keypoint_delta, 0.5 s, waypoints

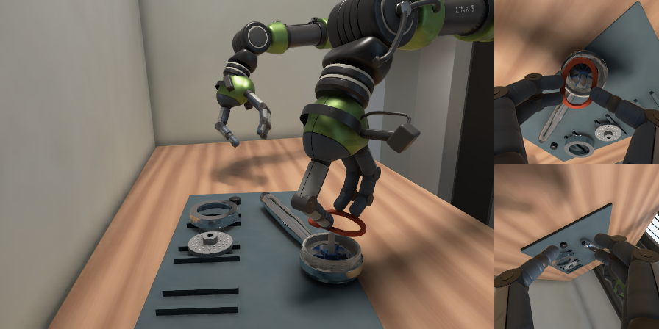R -5 156 745, 22 77 -60, 92 -36 -13, 45, tips 0 -31 145, 12 31 147, -12 31 147. L 104 192 391, 6 100 5, -73 7 -68, 29, tips 0 24 129, 12 -23 131, -12 -23 131. Camera 268, -1 29 96, 100 4 0

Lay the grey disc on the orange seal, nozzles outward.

R499500501496502500504499499t500500500i500500500m500500500 L499527502505500502499501495t500500500i500500499m500501499
